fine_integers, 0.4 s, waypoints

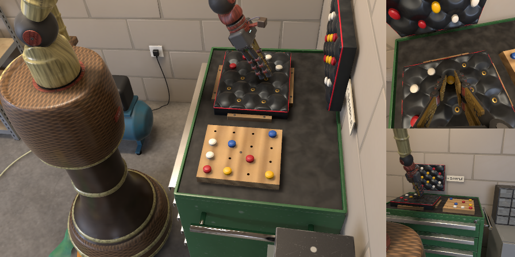R 732 109 50, 49 -10 -87, -18 -98 0, 22. Camera 770 -910 899, -20 64 -74, 98 18 -11
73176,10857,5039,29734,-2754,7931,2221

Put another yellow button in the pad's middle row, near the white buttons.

73042,10786,4548,29762,-2760,7926,0
